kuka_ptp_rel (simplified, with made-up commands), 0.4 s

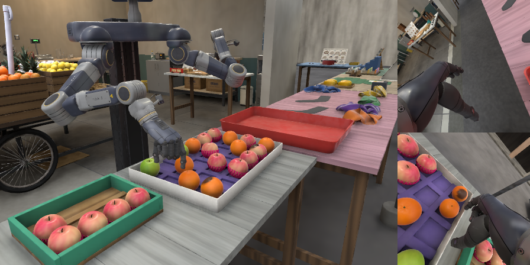R joints 50 61 -71 82 56 -65 2, 593 -234 906, 0 0 -100, 93 36 0, 54, tips 15 0 124, 14 94 125, 6 43 74, -10 40 66, -21 39 59. L joints 42 71 55 118 -69 -97 -25, 43 577 1069, 0 0 -100, 50 -87 0, 96, tips 15 12 123, 21 -106 124, 4 -106 125, -13 -107 122, -28 -104 102. Torso joints 573. Base. Camera 1243 -681 1257, -72 62 -31, 66 75 -1

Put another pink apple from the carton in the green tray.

R: PTP_REL {A1 -12.73, A2 0.63, A3 -0.36, A4 -2.19, A5 2.43, A6 1.36, A7 -3.61}
R: GRIP(53.5)
L: PTP_REL {A1 -0.02, A2 -0.10, A3 0.12, A4 0.05, A5 0.12, A6 0.07, A7 0.00}
